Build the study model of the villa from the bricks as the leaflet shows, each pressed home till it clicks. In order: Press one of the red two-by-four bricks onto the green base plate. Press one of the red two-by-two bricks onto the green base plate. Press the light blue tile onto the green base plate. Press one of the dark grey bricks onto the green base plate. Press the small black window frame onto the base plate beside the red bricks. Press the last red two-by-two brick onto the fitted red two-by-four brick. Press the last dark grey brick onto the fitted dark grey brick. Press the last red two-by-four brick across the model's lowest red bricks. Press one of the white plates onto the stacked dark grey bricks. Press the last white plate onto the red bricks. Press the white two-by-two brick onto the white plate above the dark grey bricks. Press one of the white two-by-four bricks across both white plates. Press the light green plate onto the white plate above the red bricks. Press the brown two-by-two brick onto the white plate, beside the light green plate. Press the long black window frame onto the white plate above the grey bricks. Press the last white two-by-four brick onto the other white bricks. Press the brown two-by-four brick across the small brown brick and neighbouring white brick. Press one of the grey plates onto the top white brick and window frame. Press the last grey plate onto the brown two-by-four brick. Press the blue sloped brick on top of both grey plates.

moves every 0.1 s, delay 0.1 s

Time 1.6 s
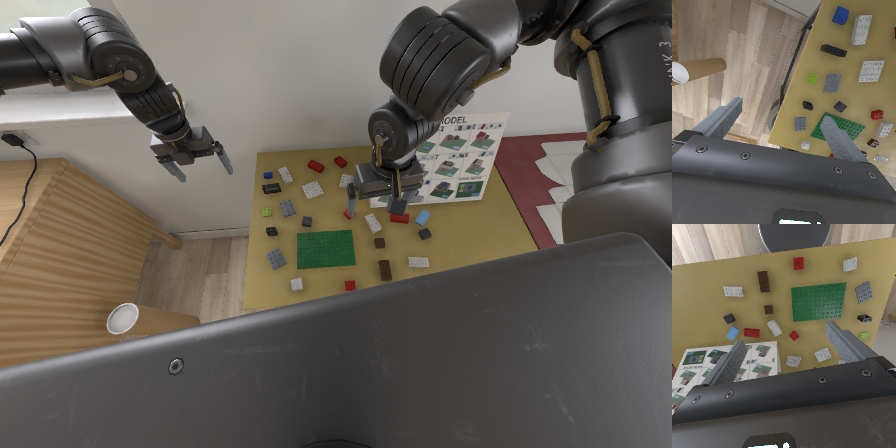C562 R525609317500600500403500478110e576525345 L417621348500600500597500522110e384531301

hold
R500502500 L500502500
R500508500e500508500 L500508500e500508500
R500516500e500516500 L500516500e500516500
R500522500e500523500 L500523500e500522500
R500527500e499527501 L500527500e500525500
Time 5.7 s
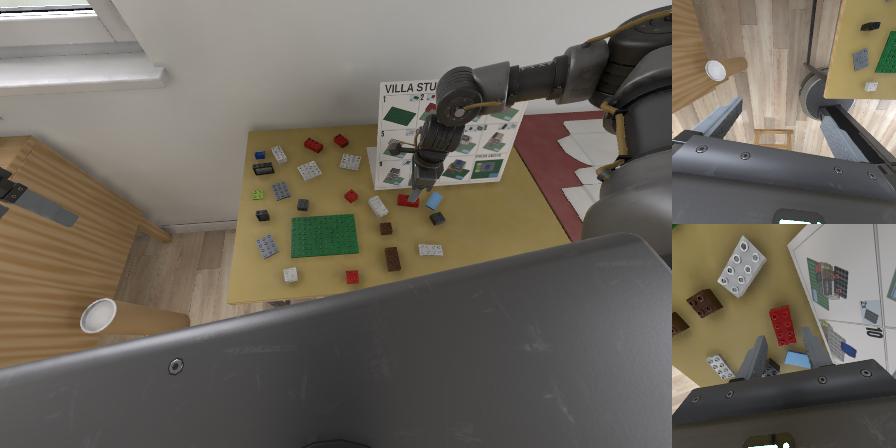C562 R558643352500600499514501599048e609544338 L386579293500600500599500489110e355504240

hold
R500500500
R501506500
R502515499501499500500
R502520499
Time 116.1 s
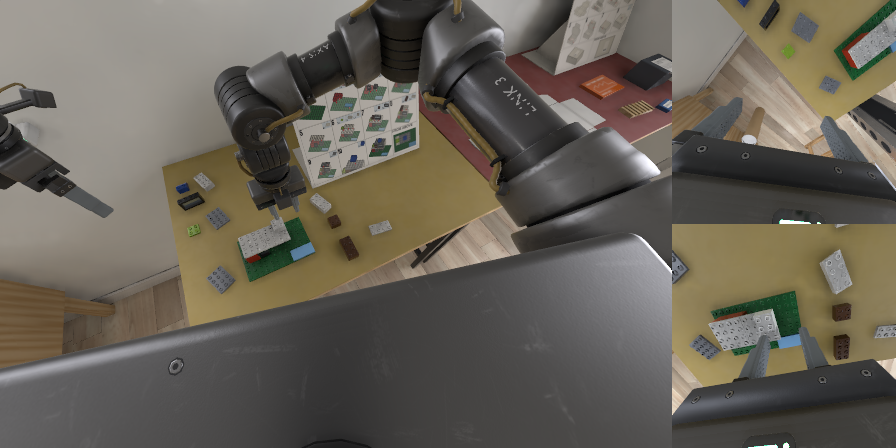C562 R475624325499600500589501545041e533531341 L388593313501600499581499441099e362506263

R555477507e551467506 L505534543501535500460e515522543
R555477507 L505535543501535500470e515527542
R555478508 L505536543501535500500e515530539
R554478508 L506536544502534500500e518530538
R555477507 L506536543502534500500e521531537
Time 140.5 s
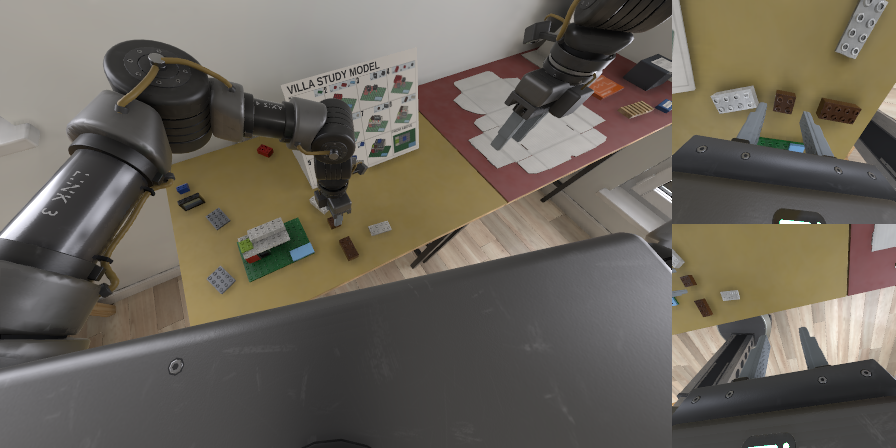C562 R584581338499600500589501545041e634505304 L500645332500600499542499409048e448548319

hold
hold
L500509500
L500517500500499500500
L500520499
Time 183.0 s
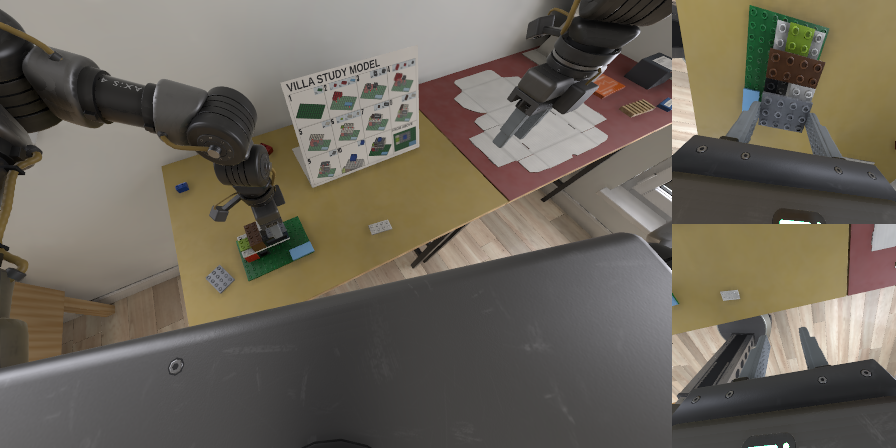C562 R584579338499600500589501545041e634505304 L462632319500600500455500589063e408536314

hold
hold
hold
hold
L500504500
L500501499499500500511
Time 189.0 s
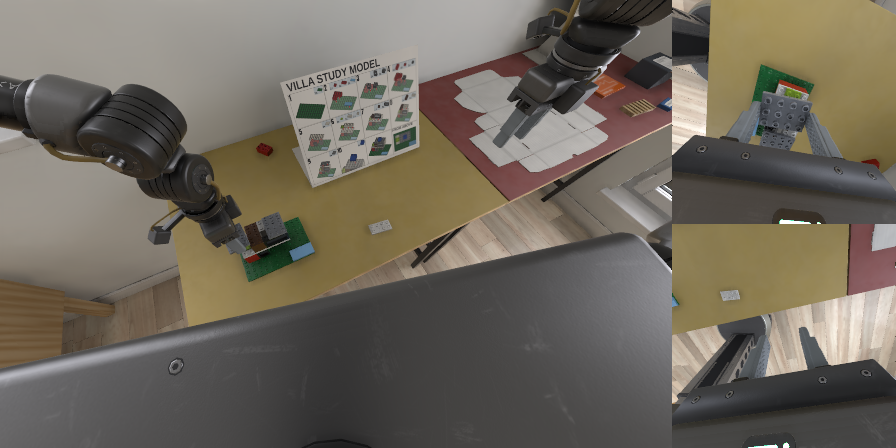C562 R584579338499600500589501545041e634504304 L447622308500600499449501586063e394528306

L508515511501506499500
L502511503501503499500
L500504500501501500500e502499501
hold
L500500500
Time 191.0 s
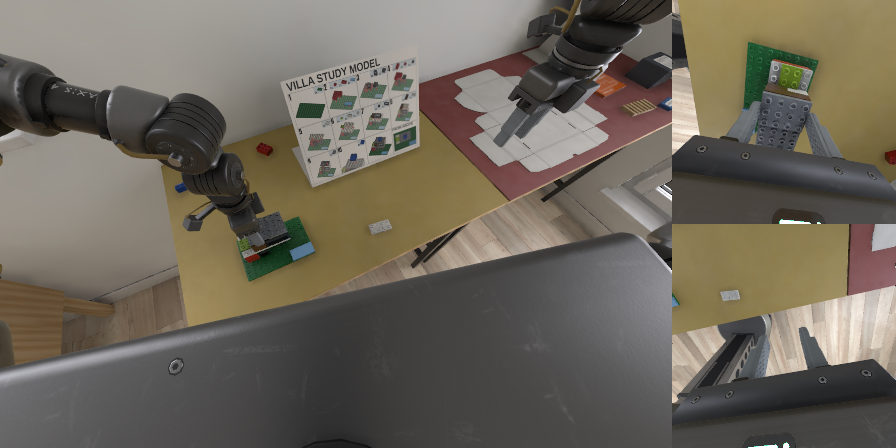C562 R584579338499600500589501545041e634504304 L452631313500600500456500590063e398535309

L500501500
L500503500500501501500
L500506500
L500509500
hold
L500509500499500499500
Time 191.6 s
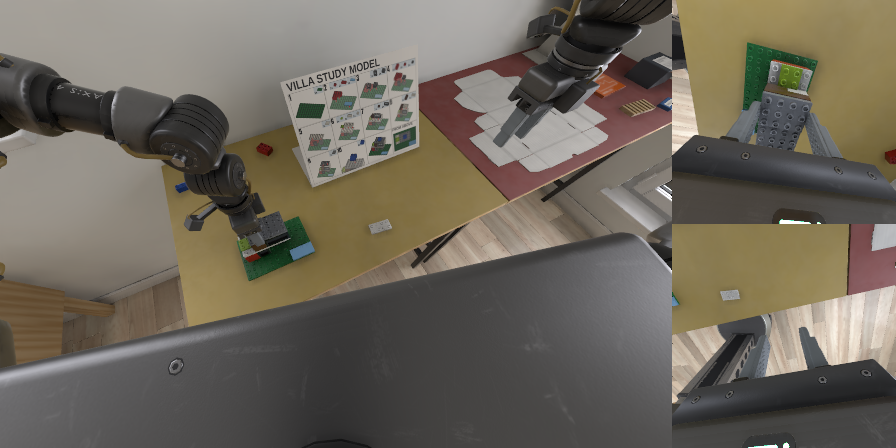C562 R584579338499600500589501545041e634504304 L452631313499600500456499590063e398535311

hold
hold
L500504499
L500501499500500500511
L500500499
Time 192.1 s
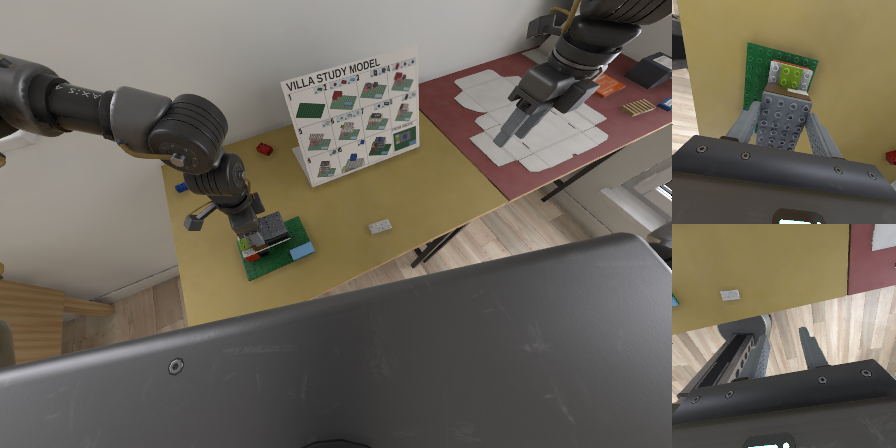C562 R584579338499600500589501545041e634504304 L452631313500600500456500590063e398535310

hold
hold
L500498500
L499494500
L499489500
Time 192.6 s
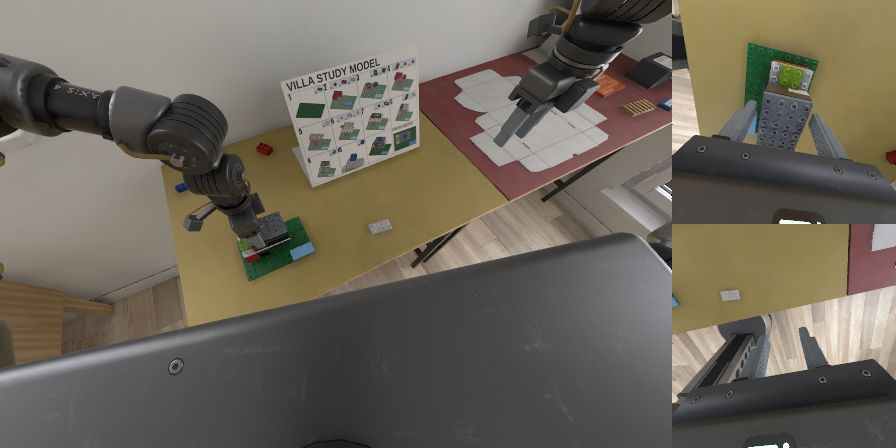C562 R584579338499600500589501545041e634504304 L452630312500600500456500590074e398534310

L499491500
hold
hold
L500501500500500500464
hold
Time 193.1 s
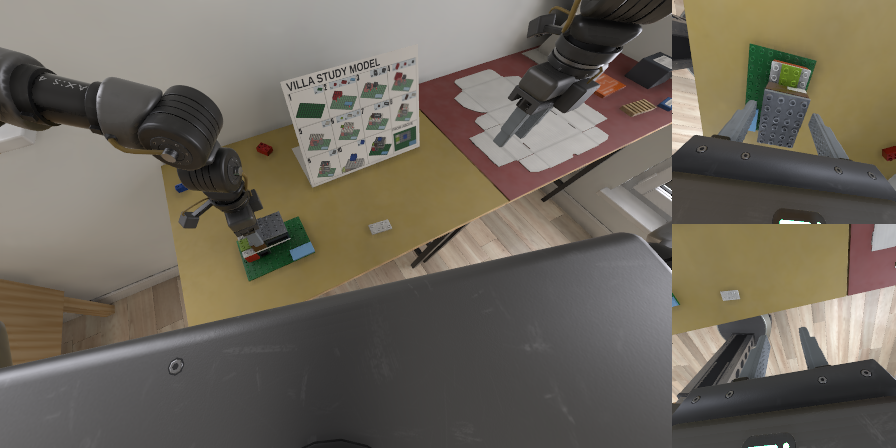C562 R584579338499600500589501545041e634504304 L452628312500600500456500590074e397532309

hold
hold
hold
hold
hold
L499503500
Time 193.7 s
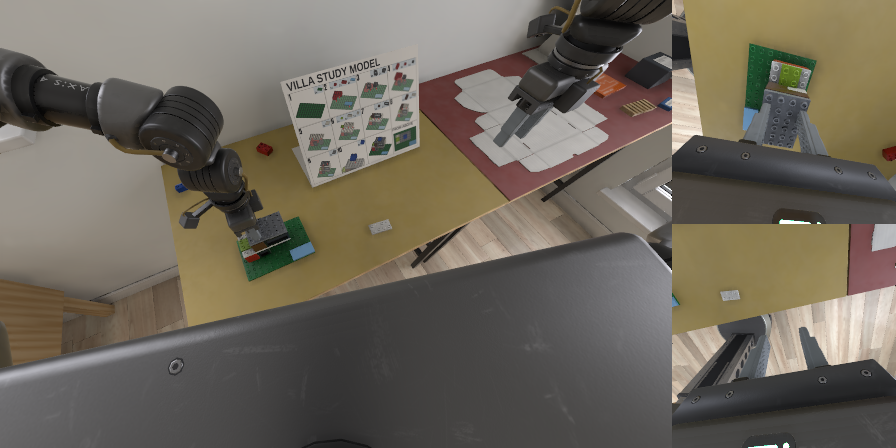C562 R584579338499600500589501545041e634504304 L452628312500600500456500590038e397532309

L499506500
L500507500
L500507500
L500510500
L500511500
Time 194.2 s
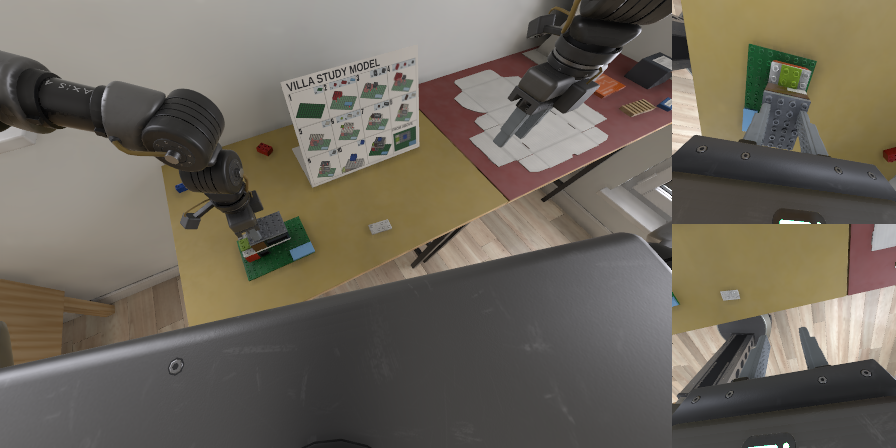C562 R584579338499600500589501545041e634504304 L451629313500600500456500590038e397534310

L500513500
L500512500
hold
L500512500499500500500
hold
hold
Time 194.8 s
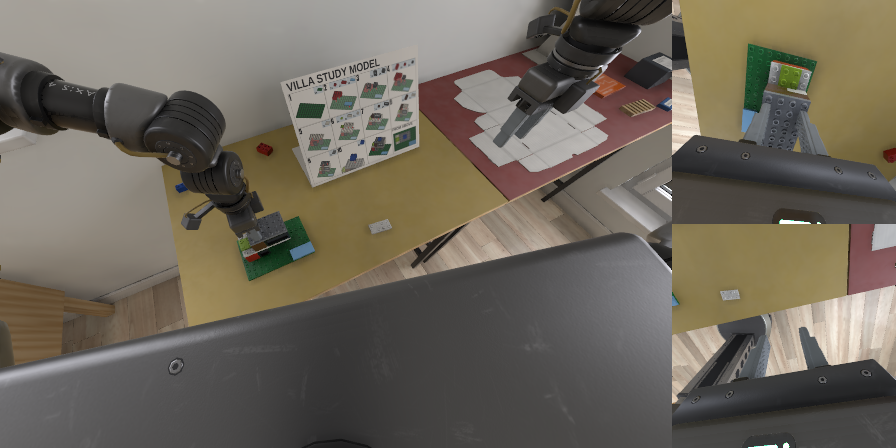C562 R584579338499600500589501545041e634504304 L451630313499600500456500590038e397534310

L500503500
L500495500
L500494500
hold
hold
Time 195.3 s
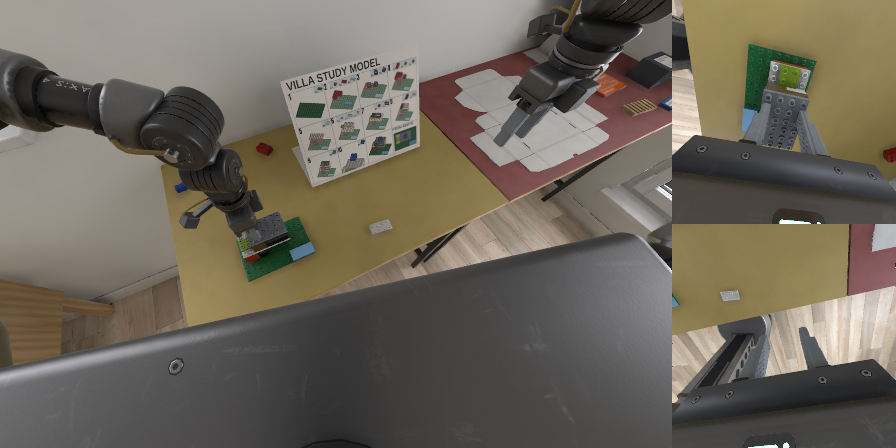C562 R584579338499600499589501545041e634504303 L452628312499600499456500590038e398533309

L500499499
hold
L493498505500497500510
L481494511501490499500
L468493519501483499500
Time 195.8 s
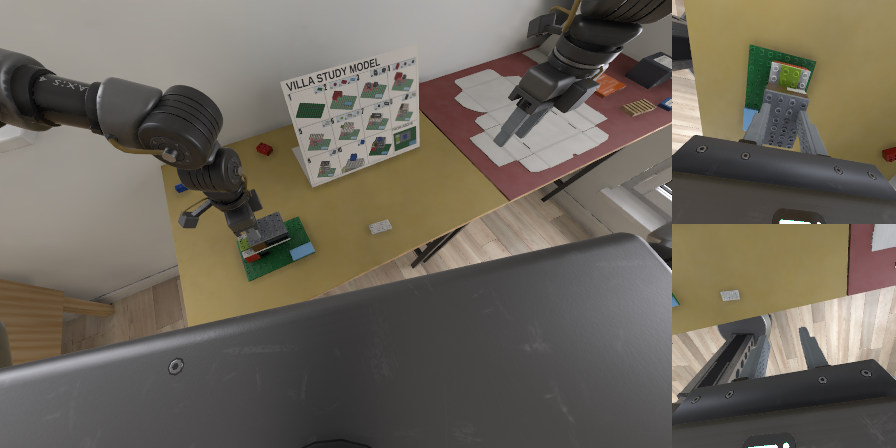C562 R584579338499600500589501545041e634504303 L450627313499600500453500588040e394532307

L457494525500478500500e467494480
L452498530500475500500e470496480
L452501533500474500500
L452505534500473500500
L453506534500472500500
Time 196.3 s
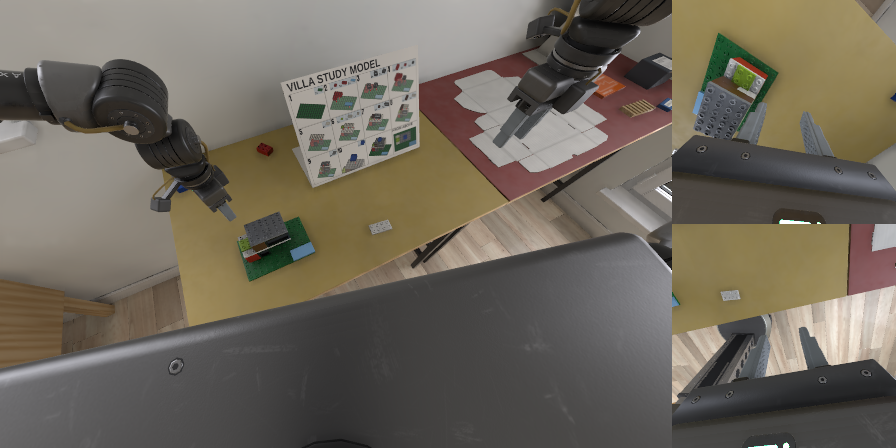C562 R584579338499600500589501545041e634504304 L427626328501600500422501562048e379532297

L452508533501471501500
L453509533501471501500
L454510533500471501500
L454511533500471500500
L453512534501470500500
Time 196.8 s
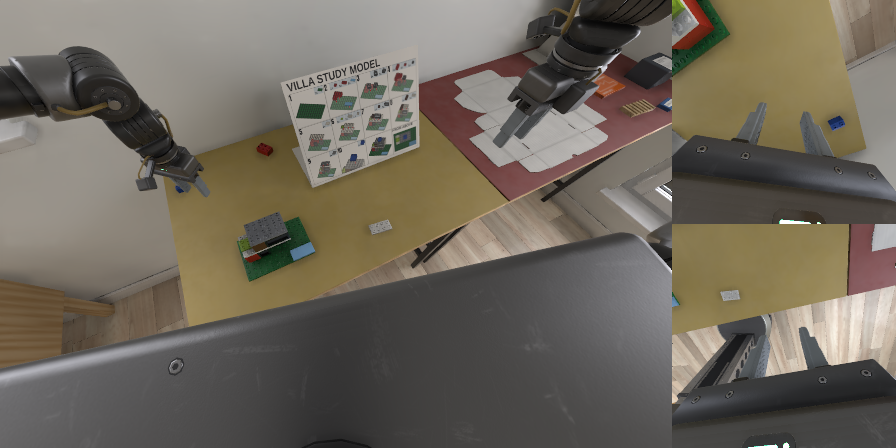C562 R584579338499600500589501545041e634504304 L403631344500600499401501515048e376538296

L454513533501469501500
L456515531500469501500
L461518528500471501500
L470519523501475501500
L482519515501482501500
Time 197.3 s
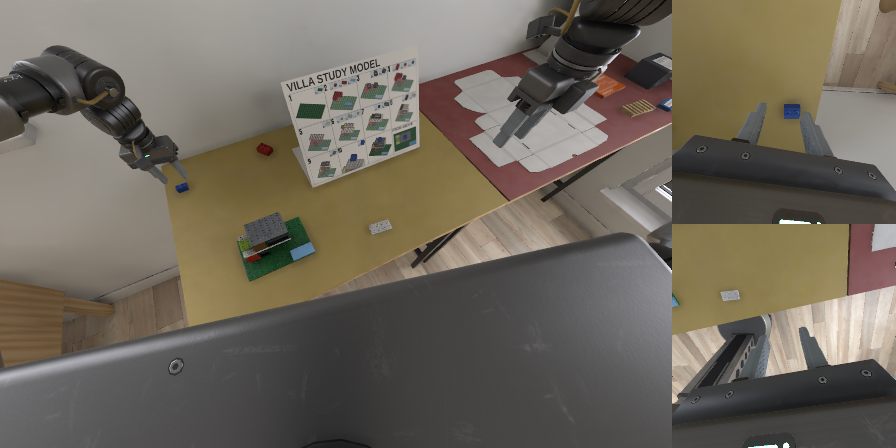C562 R584579338499600500589501545041e634504304 L380638359501600499407500462048e385549303

L492514508501489501500
L498507503
L500501501
hold
hold
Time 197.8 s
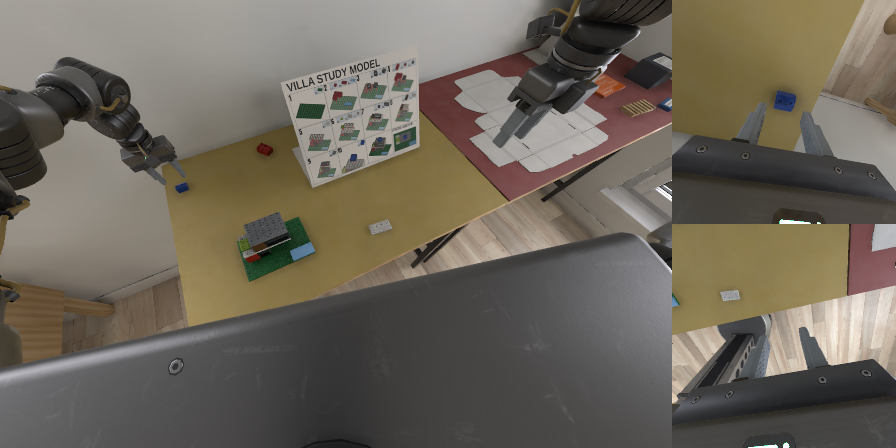C562 R584579338499600500589501545041e634504304 L376643362500600500413500450048e388553305

hold
hold
hold
L501500501
hold
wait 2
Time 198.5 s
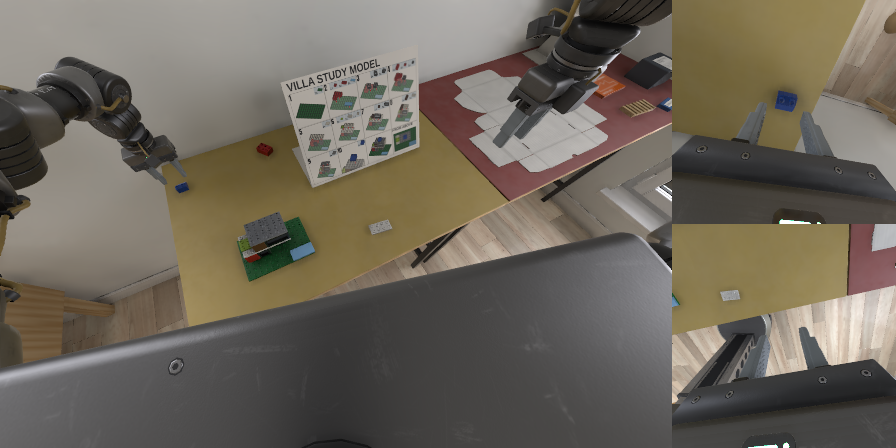C562 R584579338499600500589501545041e634504304 L377643363500600500413500450048e388553305

hold
L498510499
L496520499499500499500
L497525499
L499521500
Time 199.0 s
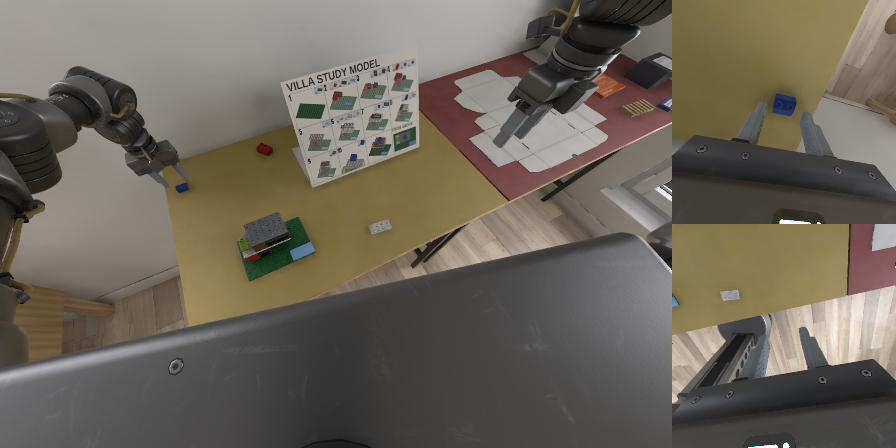C562 R584579338499600500589501545041e634504304 L376649362501600499413500450048e392558307

L500514500
L500507500
L500503500
hold
L500500500
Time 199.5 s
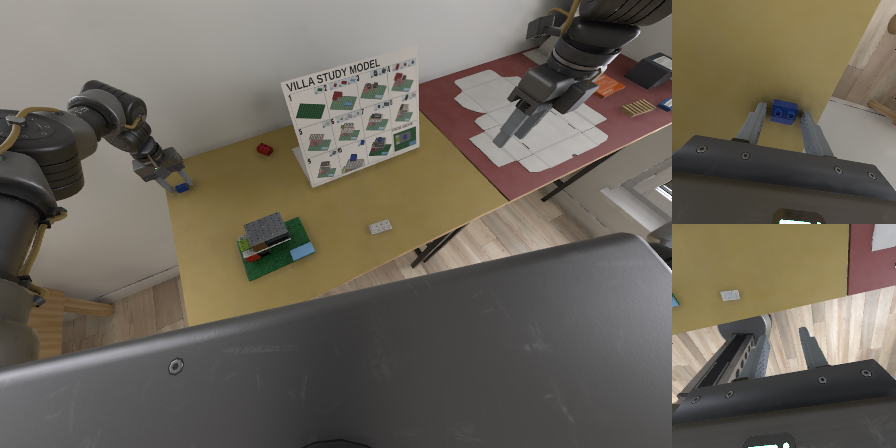C562 R584579338499600500589501545041e634504304 L376654362501600500413500450048e394561307

L500500500500500500468
hold
hold
hold
hold
hold
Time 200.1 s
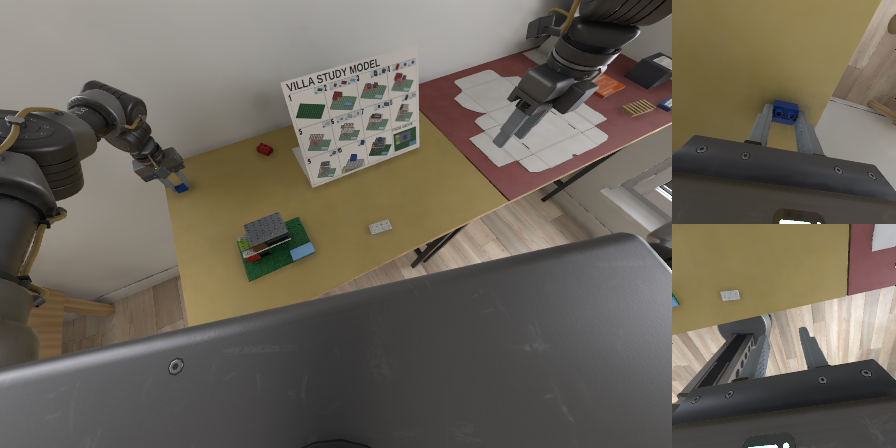C562 R584579338499600500589501545041e634504304 L376654362501600500413500450031e394561307

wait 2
L502488499500506501500
L505476497501513501500
L513468494501523501500
L521469488500531500500
L528471486499535499500e485465490
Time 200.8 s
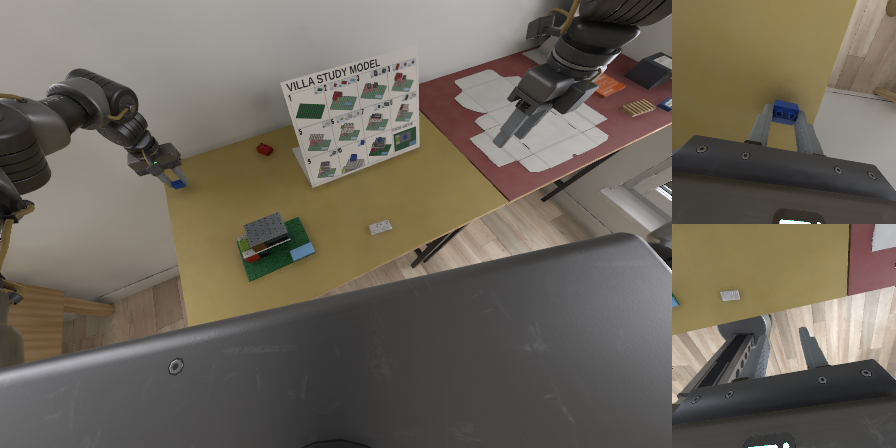C562 R584579338499600500589501545041e634504304 L380644361499600501404499472031e384549303

L530474485499535499500
L532476484499535500500
L532478483499535500500
L533480483499535500500
L533481482499535499500
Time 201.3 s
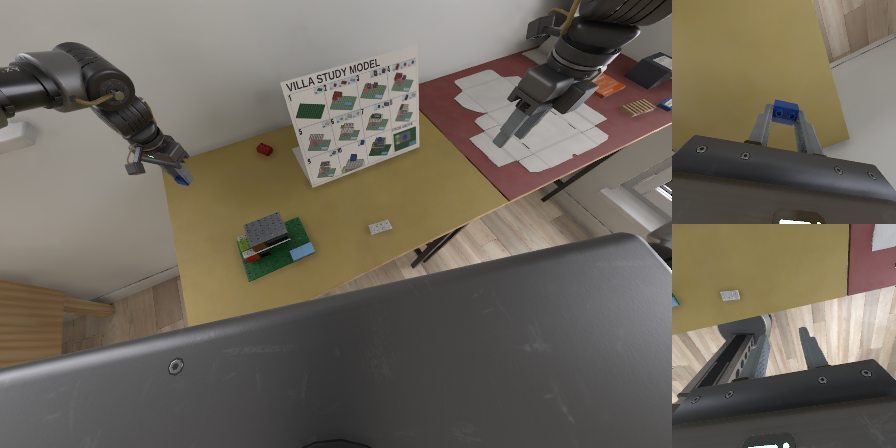C562 R584579338499600499589501545041e634504304 L395631353499600500406499534031e380535299

L534482482499535499500
L534483482500535500500
L535484481500536500500
L535484481499536500500
L535485480499536500500e511480502
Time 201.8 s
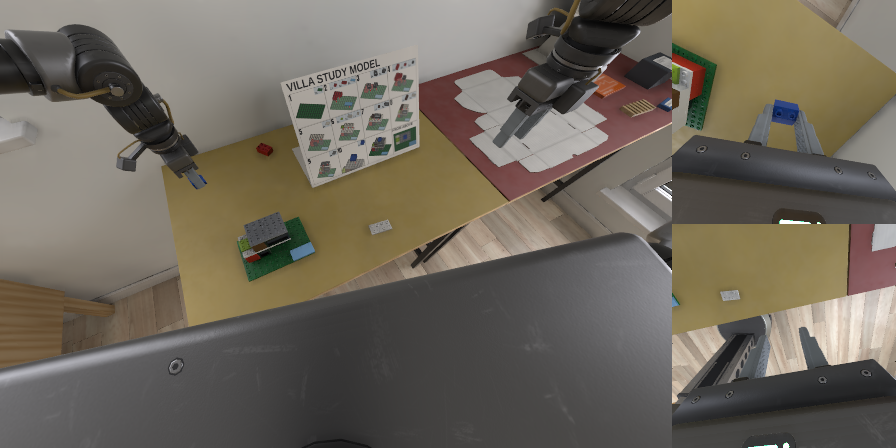C562 R584579338499600500589501545041e634504304 L413623344499600501445499583031e382525298

L535487480499535499500e513481503
L535489479499535499500
L534490479499535500500
L535492479500535500500
L535493478500535500500
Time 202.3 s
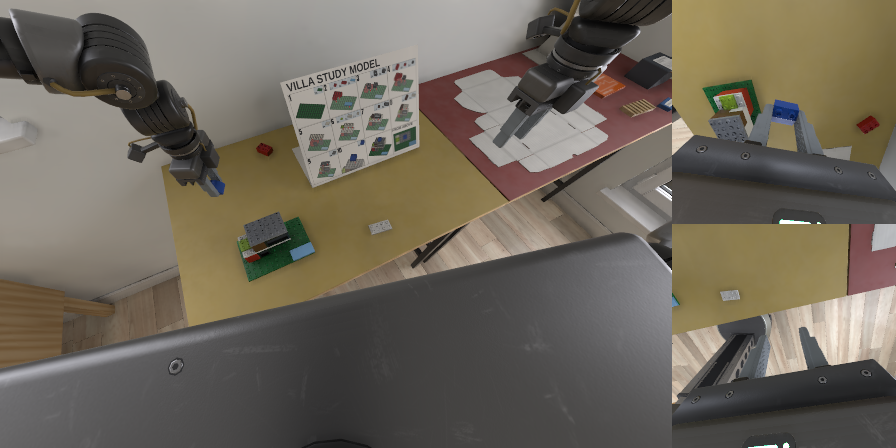C562 R584579338499600500589501545041e634504304 L431616333499600500505500600031e390517300

L535497477499535500500
L534500476499535500500
L534506476499535500500
L532510477500534499500e525501512
L528516479499532499500
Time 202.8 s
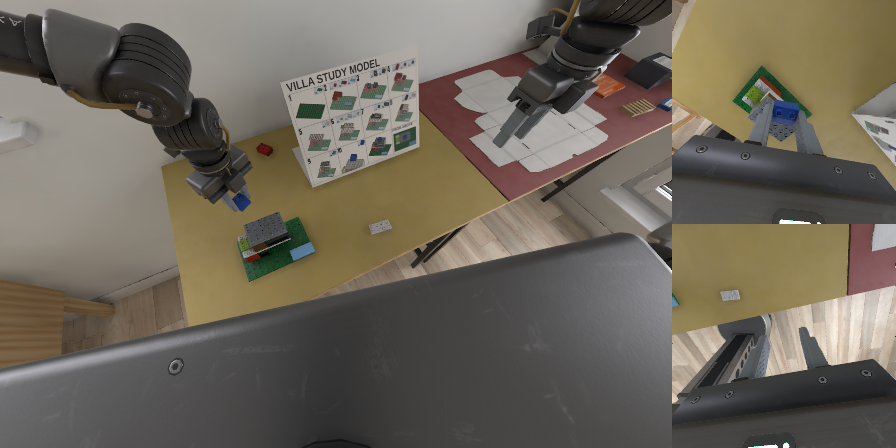C562 R584579338499600500589501545041e634504304 L449617322499600500564500577031e401515306

L521519483499529500500
L514519489500523500500
L507515494500515500500
L502508497500507500500
hold
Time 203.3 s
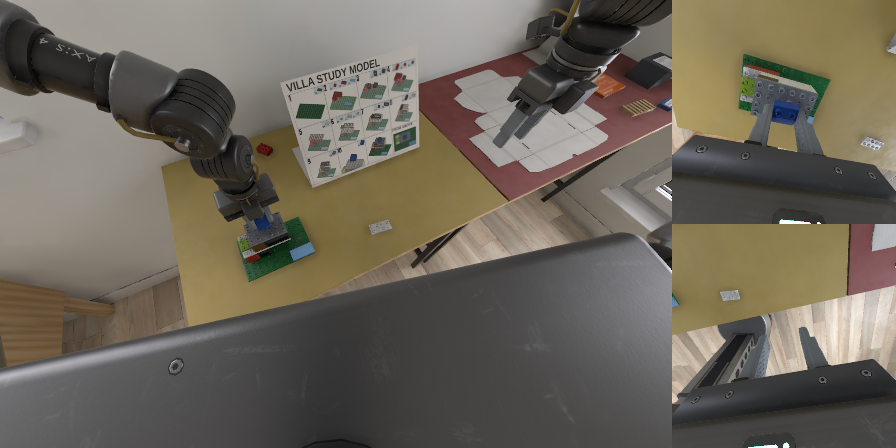C562 R584580338499600500589501545041e634504304 L457625315499600500589501545031e408520311

L499500500
L499500500500500500500
hold
L500500500
L500501500
L500504500
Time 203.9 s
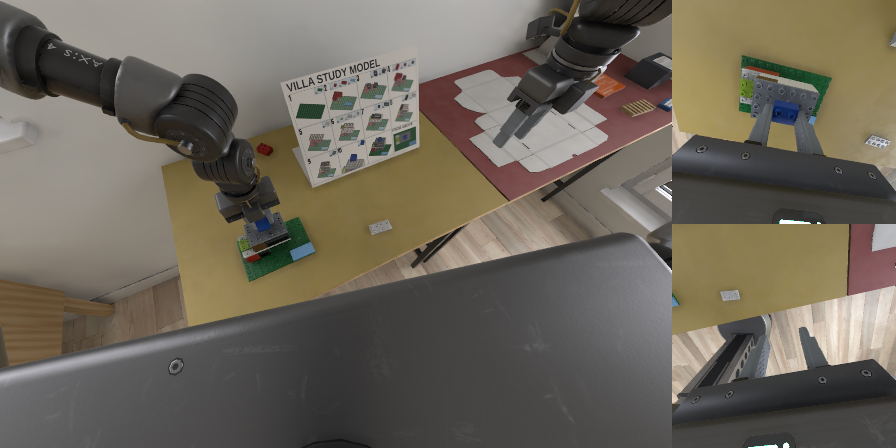C562 R584579338499600500589501545041e634504304 L457626315499600500590501545031e408521311

L499506499501501499500
L499507499
L499506500
L500504500
L500502500
